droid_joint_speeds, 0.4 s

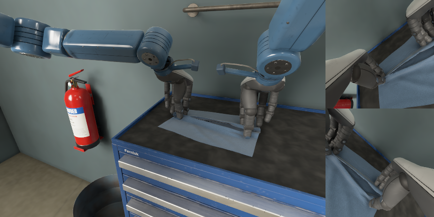R joints -54 120 7 102 25 -8 89, 681 -543 981, 2 1 -100, 99 16 2, 46, tips 21 4 177, 30 73 178, 6 71 178, -17 70 173, -39 73 155. L joints 65 -10 -89 76 28 -86 87, 666 -324 982, -1 -1 -100, -100 3 1, 0, tips 21 -52 179, 31 -71 178, 6 -70 178, -17 -70 173, -39 -73 155. Torso joints 545. Camera 70 -560 1303, 80 42 -43, 45 -89 -4

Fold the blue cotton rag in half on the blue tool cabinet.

[0.01, 0.00, 0.00, 0.00, 0.00, 0.00, 0.00, 1.00, 0.007, 0.158, -0.030, -0.006, -0.055, -0.026, 0.002, -0.028, -0.014, 0.000, 0.000, 0.000, 0.000, 0.000, 0.000, 0.00, 0.00, 0.00, 0.00, 0.00, 0.00, 0.00, 1.00, 0.003, -0.012, -0.006, -0.001, 0.005, -0.002, 0.000, 0.003, 0.000, 0.000, 0.000, 0.000, 0.000, 0.000, 0.000, 0.000]
